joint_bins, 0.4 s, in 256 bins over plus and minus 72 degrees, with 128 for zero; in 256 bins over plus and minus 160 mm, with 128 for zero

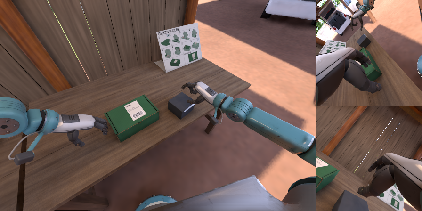R joints 2 57 -14 116 37 -7 23, 510 -262 966, 60 39 -69, 67 23 71, 37, tips 15 11 124, 15 82 125, 7 44 75. L joints 71 61 -73 126 82 -56 -8, 393 153 966, 0 0 -100, -36 93 0, 65, tips 15 -6 125, 21 -86 125, 4 -86 126. Torso joints 322. Base. Head -15 49. Camera 138 -20 1374, 63 -17 -76, -26 -97 0

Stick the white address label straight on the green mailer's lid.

done
